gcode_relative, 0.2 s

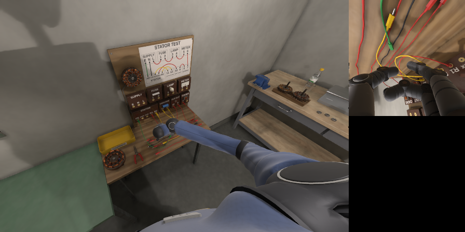R 769 -189 124, 62 -33 -71, 70 64 31, 1, tips 0 -31 169, 15 9 177, -15 -25 120. Base. Head -20 45. Camera 133 -34 930, 66 -23 -72, -34 -94 0

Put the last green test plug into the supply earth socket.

G91 G1 X-28.7 Y15.4 Z-13.3 A-0.6 B0.5 C-7.7 S0.6
